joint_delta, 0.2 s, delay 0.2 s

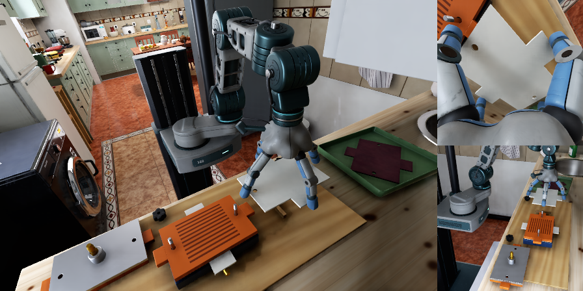R joints -67 76 17 89 1 74 -99, 516 88 107, 1 0 -100, 1 100 0, 160, tips 0 -108 149, 97 0 154, 0 108 148, -96 0 155. Torso joints 584. Base. Camera 798 -184 484, -76 31 -58, 45 89 -11

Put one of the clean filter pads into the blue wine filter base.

R583566523451499530342500i489500504m500499500r513500504 B500500500
